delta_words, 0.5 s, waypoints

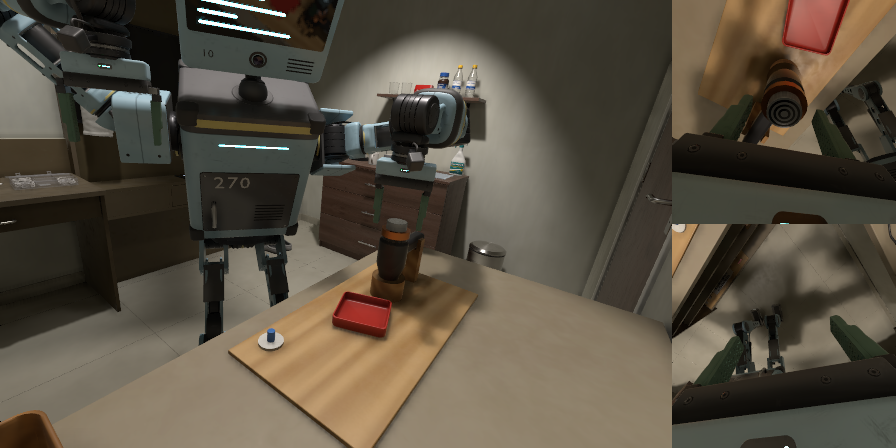R -369 67 569, 0 100 0, -93 0 -36, 110. L 145 194 630, 0 100 1, -95 -1 30, 76. Base. Camera 375, 3 32 95, 100 -9 0

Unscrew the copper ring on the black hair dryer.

R right 0 L down 20 tipaway 0 B500500500
